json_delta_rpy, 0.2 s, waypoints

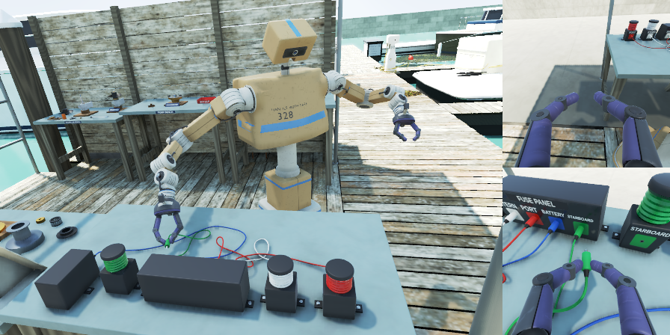R 309 -700 930, 74 -29 -61, -40 -92 -5, 8, tips 0 -12 145, 0 12 146. L 407 371 1067, 72 -51 -47, -58 -81 0, 23, tips 0 20 146, 0 -19 146. Base. Camera 1218 -806 1562, -82 40 -41, 47 88 -8

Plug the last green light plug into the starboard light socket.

{"right": {"position": {"x": -23.8, "y": -53.8, "z": -7.0}, "rotation": {"roll": -2.3, "pitch": -1.0, "yaw": -10.0}, "grip": 0.00, "thumb": {"thumb_x": 0.0, "thumb_y": 34.6, "thumb_z": -22.7}, "index": {"index_x": 0.0, "index_y": -48.0, "index_z": -38.9}}, "left": {"position": {"x": 0.1, "y": 0.0, "z": 0.1}, "thumb": {"thumb_x": 0.0, "thumb_y": -0.8, "thumb_z": 0.7}, "index": {"index_x": 0.0, "index_y": -0.1, "index_z": 0.0}}, "base": {"forward": -0.2, "left": -0.1, "turn_left": 0.0}}
